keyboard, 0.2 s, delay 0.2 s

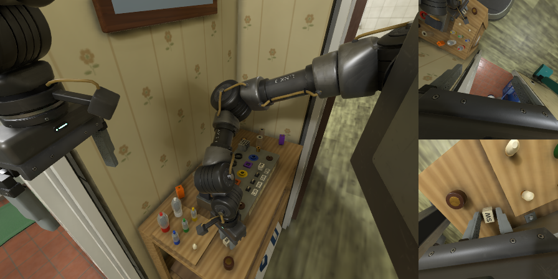R 22 655 348, 0 100 0, -65 0 76, 34. L -202 218 205, 0 100 0, -28 0 -96, 110. Base. Camera 671, -3 58 82, 100 6 0

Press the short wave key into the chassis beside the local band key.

R> x34
